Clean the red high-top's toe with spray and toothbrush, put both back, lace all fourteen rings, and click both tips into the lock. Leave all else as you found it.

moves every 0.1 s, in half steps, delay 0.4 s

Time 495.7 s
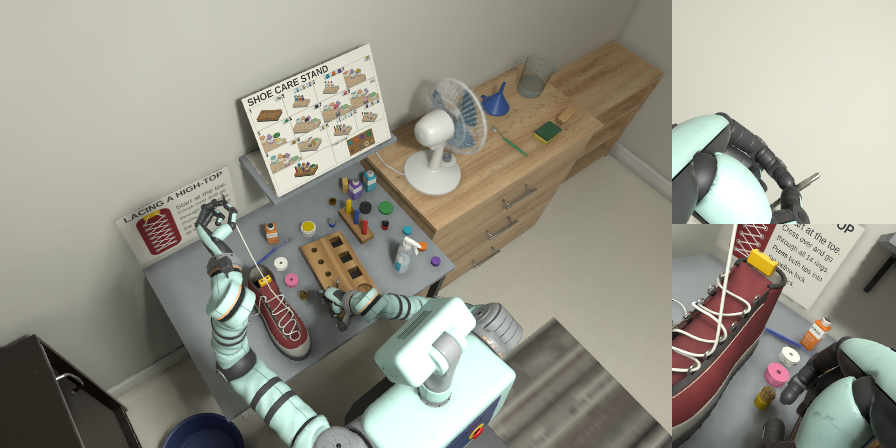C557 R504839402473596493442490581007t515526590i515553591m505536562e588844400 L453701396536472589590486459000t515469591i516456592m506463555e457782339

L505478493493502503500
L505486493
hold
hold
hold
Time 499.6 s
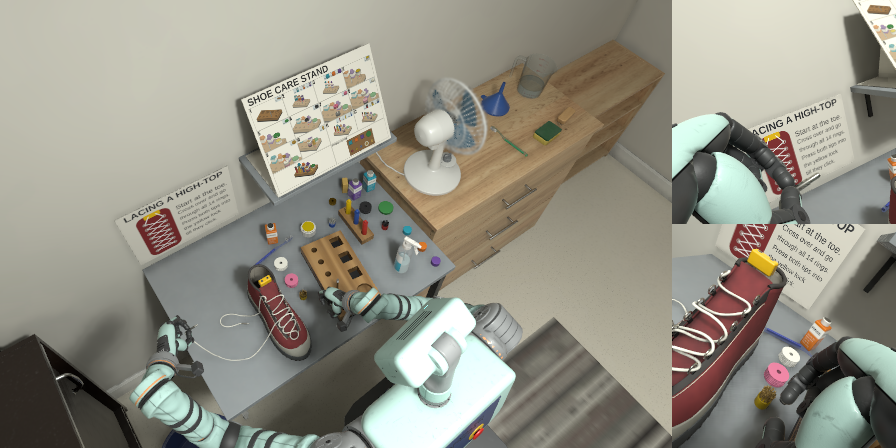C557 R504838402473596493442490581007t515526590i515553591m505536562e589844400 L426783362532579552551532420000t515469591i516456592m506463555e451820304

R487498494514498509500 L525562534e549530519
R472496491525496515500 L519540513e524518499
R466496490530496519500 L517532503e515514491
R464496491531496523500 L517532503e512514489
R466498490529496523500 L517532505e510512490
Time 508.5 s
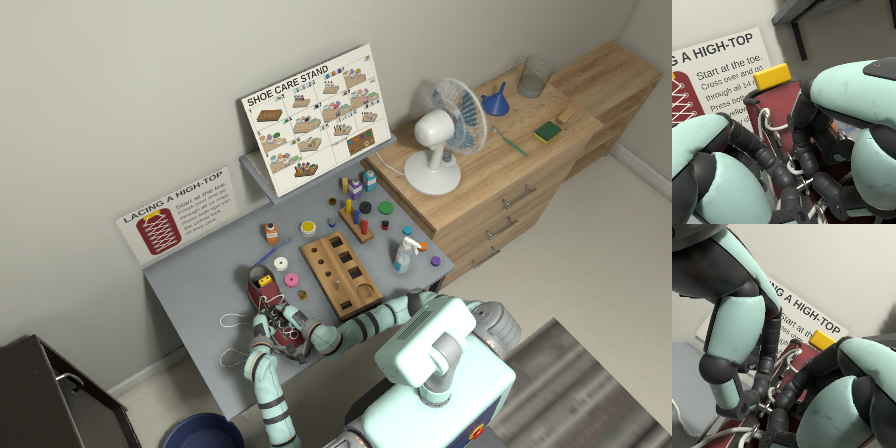C557 R469847399443576532453438562000t515533591i516545592m505536562e574836402 L465848397528579554552535422000t515469591i516456592m506463555e491854291

L504500499t500502499i499496499m500502503
Lt500505499i499491499m500500506
Rt500504498m500500497 Lt500505500i499491500m500499504
Lt500504500m500499504
hold
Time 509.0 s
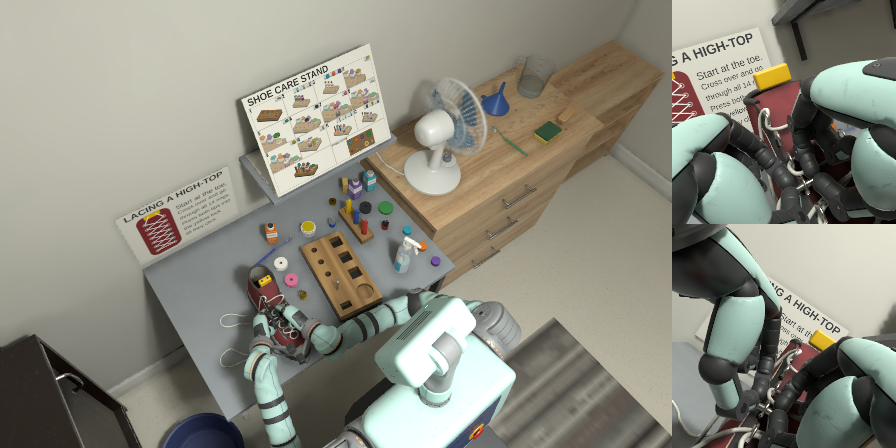C557 R469847399443576532453438562000t515532591i516544592m505536558e574836402 L465848397528579554552535422000t515469591i516456592m506463555e491854291

Lm500500502
R504502499 L504500497
R507500503502504498500 L503496493
R511500504505506495500 L502492489
R513500502505504495500 L497492486
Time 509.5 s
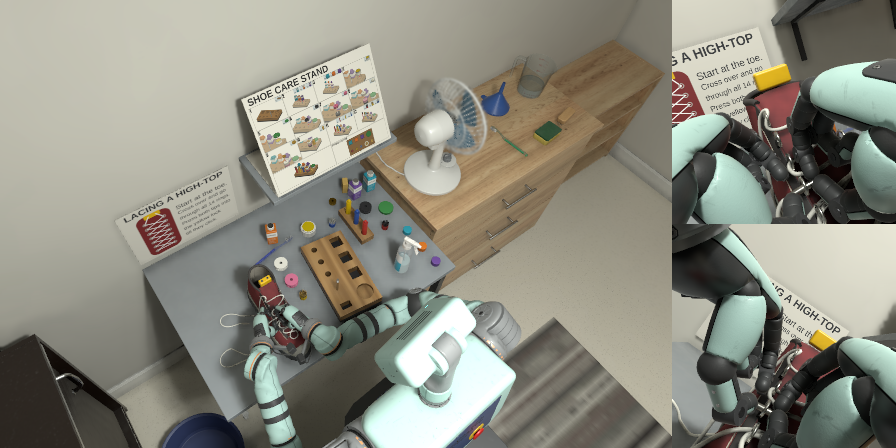C557 R469847399443576532453438562000t515532591i516543592m505537555e574836402 L465848397528579554552535422006t514474590i515447592m506463561e491854291

R510498500 L495490485
R510498500502502498500 L495490485
R511500502 L495492485
L498496490
L501498496
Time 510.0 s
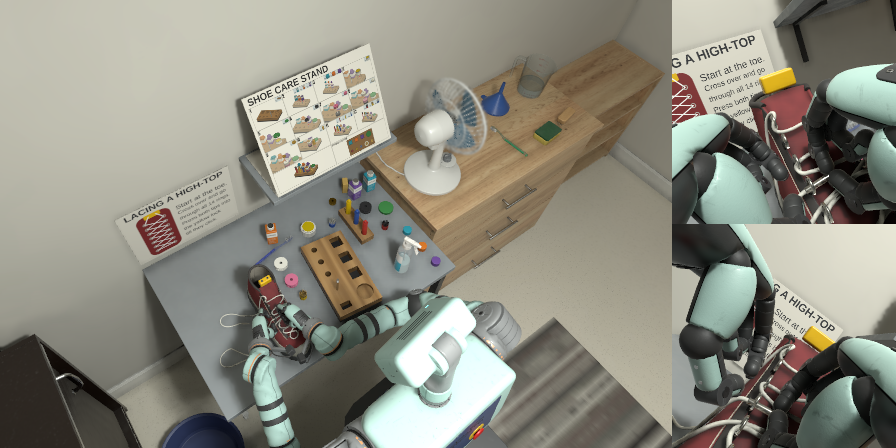C557 R471847400446576536453438562000t515532591i516543592m505536554e574837401 L464846394528579554552535422007t514474590i515447592m506463562e490854290

hold
hold
R510488500
R518478500
R519484502
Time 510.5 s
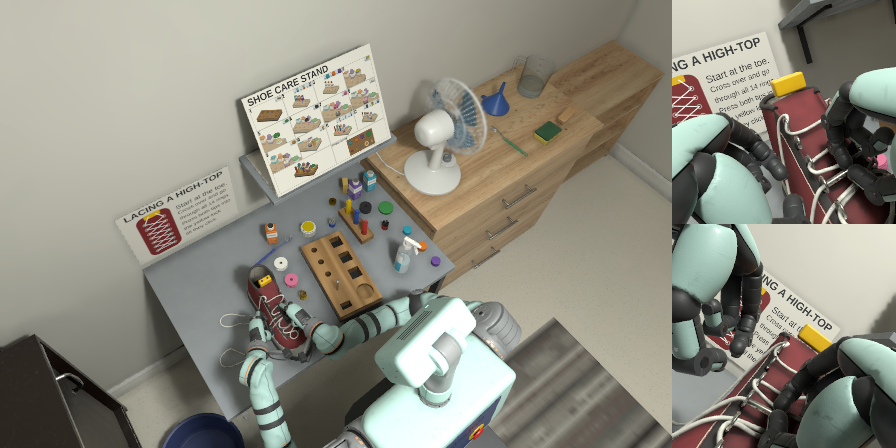C557 R472846401447577537453438562000t515532591i516543592m505536554e575837402 L463844392528579554552535422007t514474590i515447592m506463562e489853288

R518496507502502498500 L504500497
R518504509507506493500 L507494495
R516504507508508490500 L509488492500500502500
R511500502505500503500e498484519 L513484495500494512500
R504496497500490518500 L518484500502488522500
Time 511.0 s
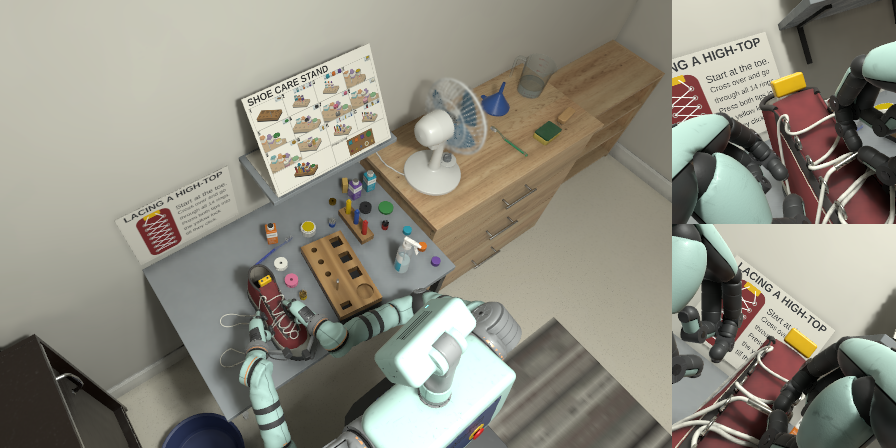C557 R475843402448577537453438562000t515532591i516543592m505536554e577837403 L463844392528579554552535422007t514474590i515447592m506463562e488853288

R502494498497486525500 L521482504503486526500e513502524
R502492498497486527500 L521482504503486526500e497498517
R499492496497484527500 L519484504503488524500e489496516
R499494496497484527500 L518486507502488522500e488496521
R499494496497486527500 L520488508502490520500e495496525
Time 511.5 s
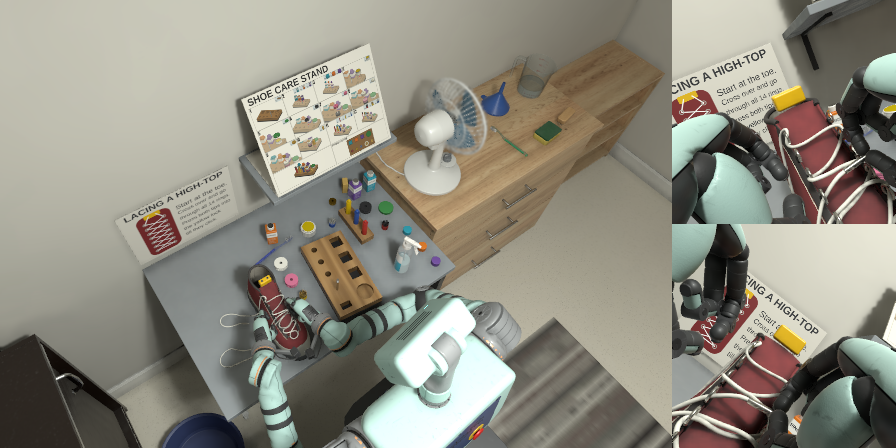C557 R477843404443573538455434560000t515532591i516543592m505536554e579837405 L465841392516581556552542426007t514474590i515447592m506463562e492855288

R500494498499486527500 L520490510503492518500e493496526
R499494496499484527500 L520490510503492518500e484494523
R499494496497484525500 L518492511501492518500e478492525
R500496498499490515500 L511496506500494510500e480490522
hold
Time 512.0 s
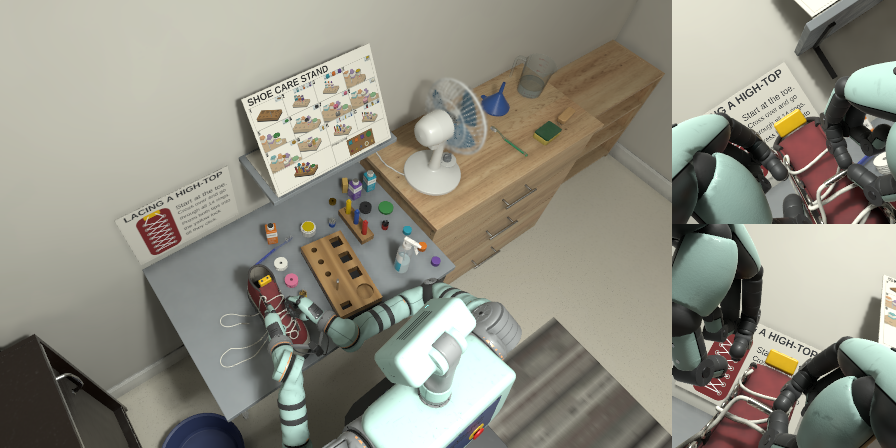C557 R475840403422556527466425556000t514532591i516543592m505536554e585835410 L469836394492581559550554433007t514474590i515447592m506463562e494855289

hold
hold
hold
hold
L504502499
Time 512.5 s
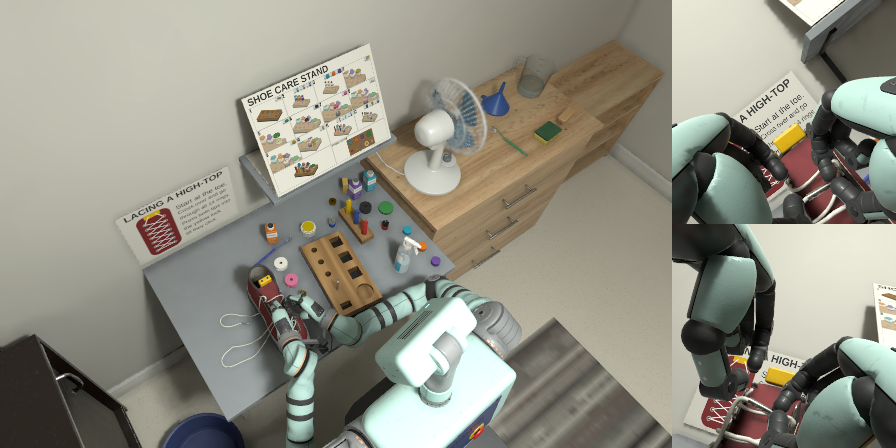C557 R474838403413545519471421554000t514532591i516543592m505536554e588834412 L471834396481579559548559436007t514474590i515447592m506463562e494855291

hold
hold
hold
L502502498
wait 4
L507508503500490502500e495496525
L510512508498482502500e501498535
L509514513498486502500e492494532
L504516511500492500500e482492524
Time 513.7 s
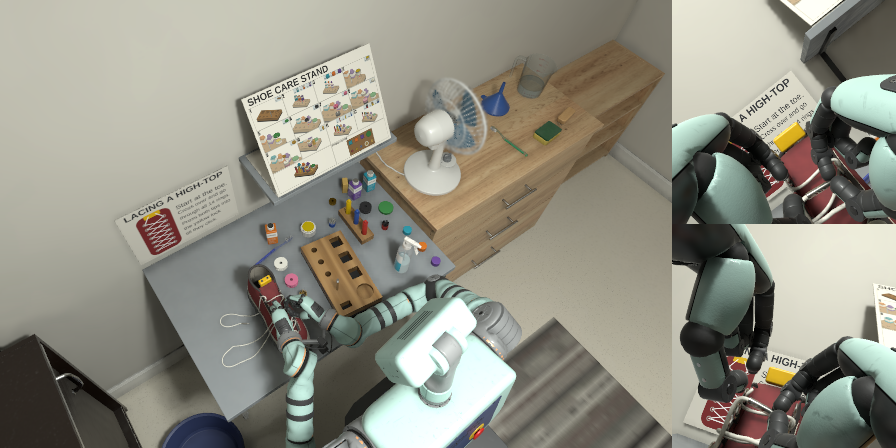C557 R474838403413545519471421554000t514532591i516543592m505536554e588834412 L471835396481579559548559436007t514474590i515447592m506463562e494855291

L503510504500496500500e481492518
L502504500
hold
hold
Lt500497500i500503500
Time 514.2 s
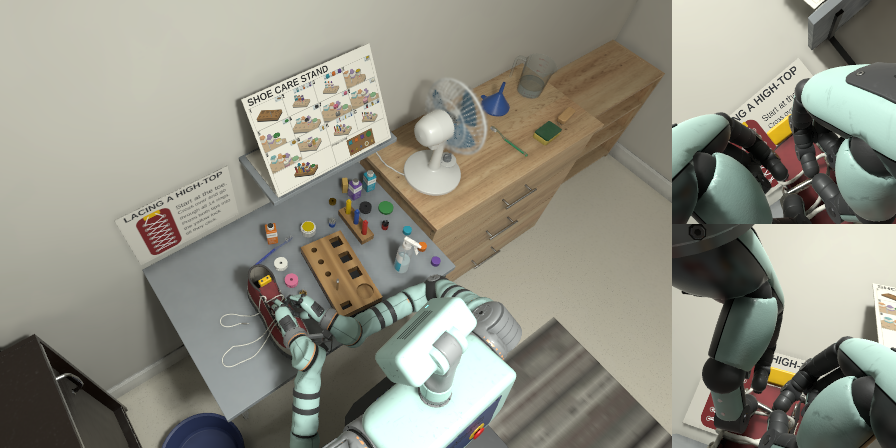C557 R474838403413545519471421554000t514532591i516543592m505536554e588834412 L471838399474579556554559441007t514474590i515447592m506463562e495855294

Lt500495500i500505500
hold
Li500505500
Lt500498500i501505500
Lt500498500i501505500
Lt500497500i501505499
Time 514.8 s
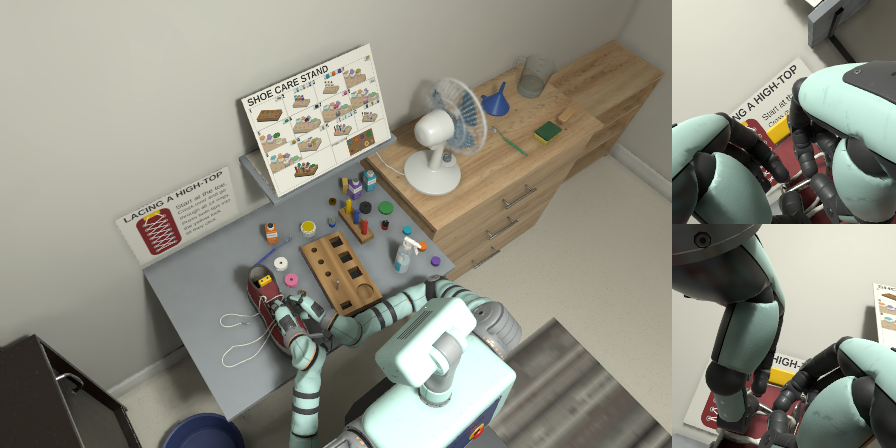C557 R474838403413545519471421554000t514532591i516543592m505536554e588834412 L471838399474579556554559441002t514471591i515450592m506463562e494855294

Lt500496500
Lt500500499i500501499
Lt501498498i501503498m500500499
Lt501497497i501504497m500500497
hold
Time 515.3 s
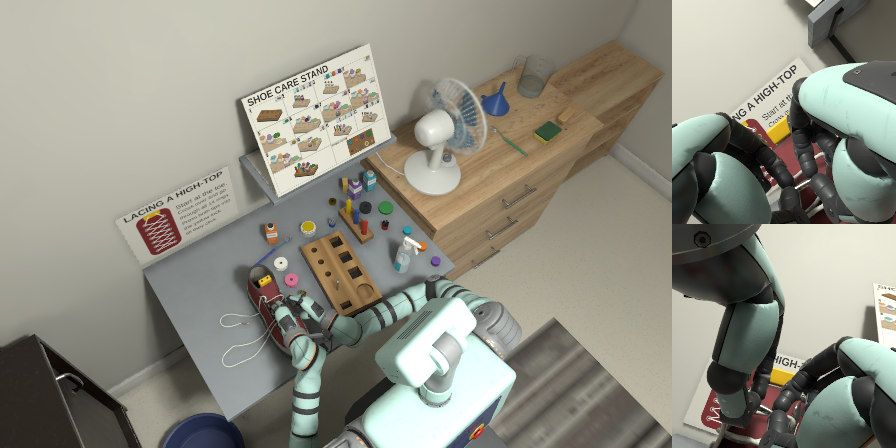C557 R474838403413545519471421554000t514532591i516543592m505536554e588834412 L471838399474579556554559441000t514469591i516456592m506463562e494855294

Li500504498m500500497
Lm500500497
hold
Rt501503499i501497498m500501500
Rt500501499i500499499m500501500 Lm500500497
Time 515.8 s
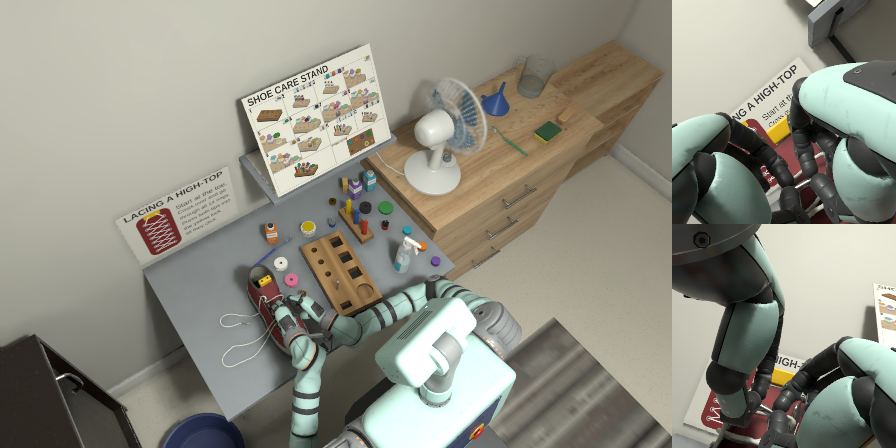C557 R474838403413545519471421554000t514532591i516543592m505536554e588834412 L471838399474579556554559441000t515469590i517456592m506463559e494855294

Rt500499500i500501500m500499500
Rt500498500m500499500
Rt500497500i500502500
Rt500497500i500504500
Rt500494500i499509500m500500504
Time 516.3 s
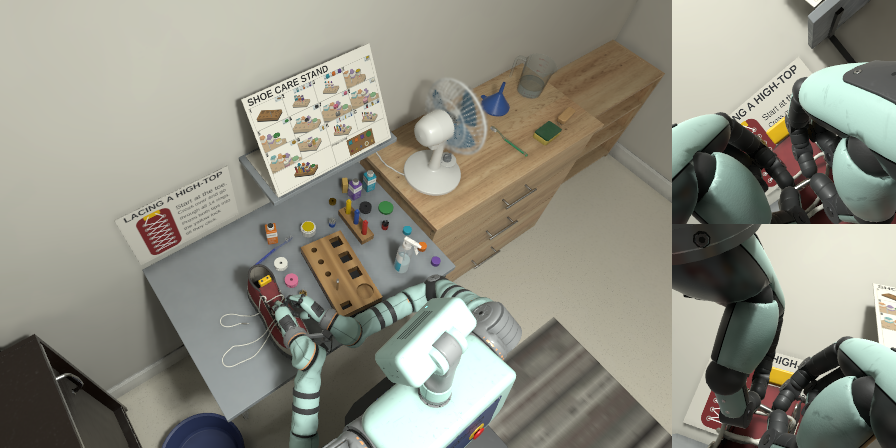C557 R474838403413545519471421554000t515532590i517544592m505537554e588834412 L471838399474579556554559441000t515469590i516456592m506463556e494855294

Rt500496500m500500505
Rt500498500i499505500m500500505
Rm500501504
R504502497500500502500
R510508508501496504500m500500502 L499508504495504497500
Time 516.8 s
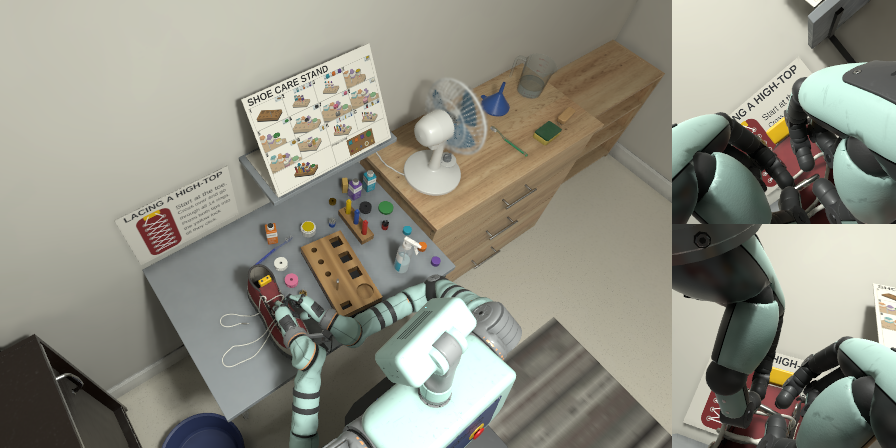C557 R474838403413545519471421554004t514527590i516550592m505536556e588834412 L471838399474579556554559441000t515469590i516456592m506463554e494855294

R514516520502492508500 L494516509490506490500e461484528
R511520526504488511500m500500501 L489524516487508484500e454480535
R509522523507486513500 L487526519484510483500e459478541
R505516513503490507500 L494516511489506488500
hold
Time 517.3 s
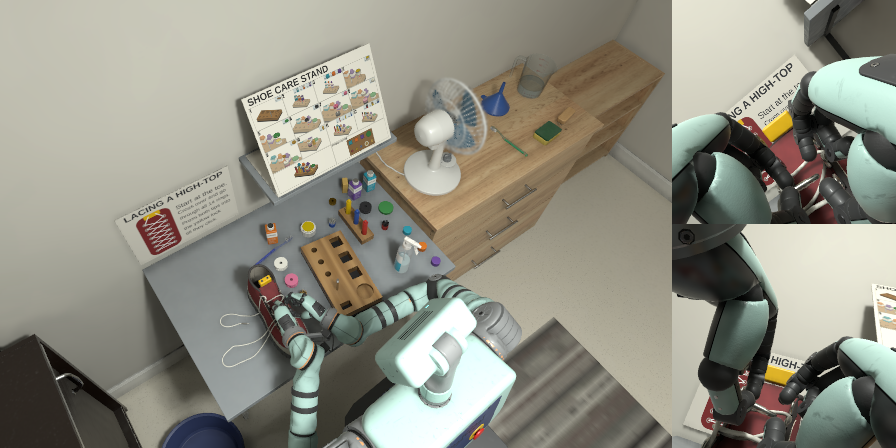C557 R475839404411543518472420553007t514526590i515553592m505536562e589834413 L471839400477581554555557438000t515469590i516456592m506463554e494855294

hold
R503498495 L504500497
hold
hold
L504502499504500509500
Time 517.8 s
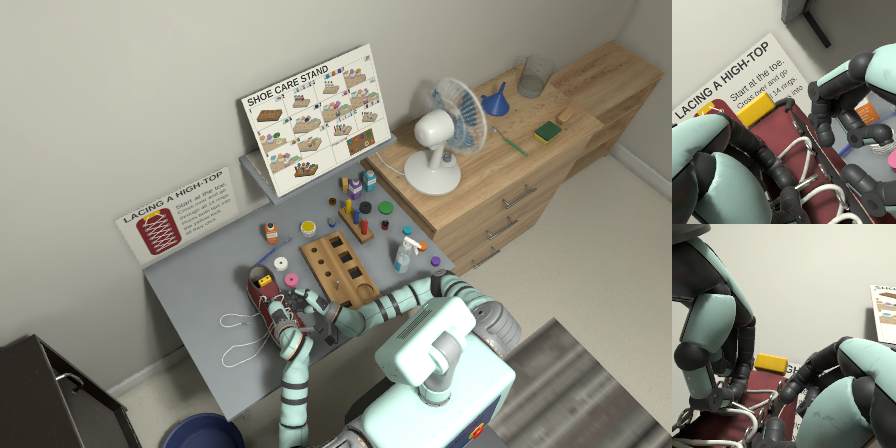C557 R476843408408536511474417549007t514526590i515553592m505537562e593832416 L469843403488587547557545431000t515469590i516456592m506463554e488852298

L506500499508500521500
R503500495498498498500 L506500497509498525500
R501500496 L508502498508498521500
R500502498498500498500 L509504502505498513500
R498504498 L509504504
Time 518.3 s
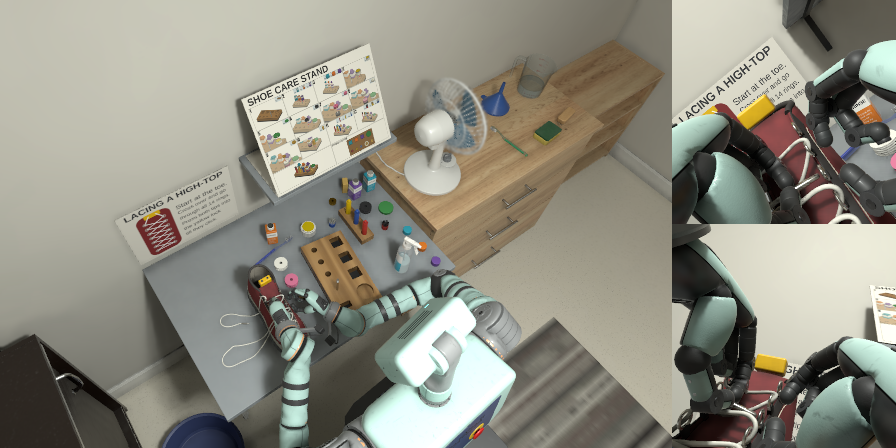C557 R476843409408536512474417549007t514526590i515553592m505537562e593832416 L469843403484586549555549432000t515469590i516456592m506463554e488852298

R496506501500500498500 L511504506
R496506501500500498500 L511504506
R498506498498498498500 L511504506
R498506498498498498500 L511502506
hold
